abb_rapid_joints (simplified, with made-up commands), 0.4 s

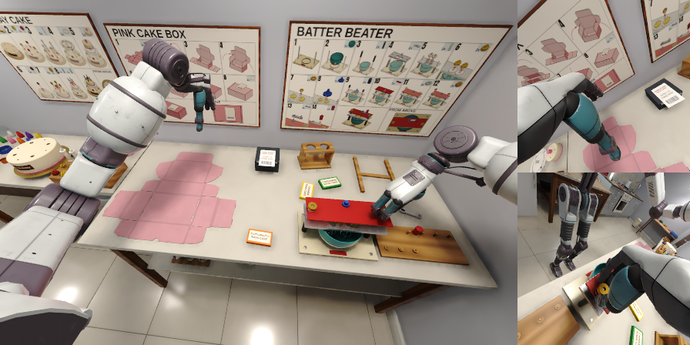R joints 74 70 -82 101 117 -78 -94, 502 -361 195, 1 0 -100, -47 88 0, 26, tips 22 34 153, 34 80 154, 9 80 154. L joints 53 39 -26 103 39 -92 28, 742 286 349, 0 0 -100, -100 0 0, 119, tips 21 13 152, 30 -130 154, 6 -130 154. Torso joints 569. Base. Camera 105 9 749, 68 8 -73, 12 -99 0
T_ROB_R: MoveAbsJ [74.2,70.0,-81.7,101.2,117.5,-78.4,-94.1], v10, fine, tool0;
T_ROB_R: g_MoveTo 26.2;
T_ROB_R: Set_thumb [21.6,33.8,152.6];
T_ROB_R: Set_index [33.6,80.5,153.8];
T_ROB_R: Set_middle [8.7,80.3,154.0];
T_ROB_L: MoveAbsJ [52.9,38.7,-26.4,102.7,38.6,-92.4,28.4], v10, fine, tool0;
T_ROB_L: g_MoveTo 119.0;
T_ROB_L: Set_thumb [21.4,13.5,151.9];
T_ROB_L: Set_index [29.9,-129.6,153.6];
T_ROB_L: Set_middle [5.8,-130.1,154.5];
Set_torso [568.7];
Set_base [0.0,0.0,0.0];

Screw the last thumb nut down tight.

T_ROB_R: MoveAbsJ [78.5,61.2,-85.4,98.4,110.1,-100.4,-122.9], v100, fine, tool0;
T_ROB_R: g_MoveTo 25.2;
T_ROB_R: Set_thumb [21.5,36.5,153.0];
T_ROB_R: Set_index [33.6,80.0,154.8];
T_ROB_R: Set_middle [8.7,78.7,154.2];
T_ROB_L: MoveAbsJ [52.9,38.7,-26.3,102.8,38.6,-92.5,28.4], v10, fine, tool0;
Set_base [0.1,0.1,0.0];
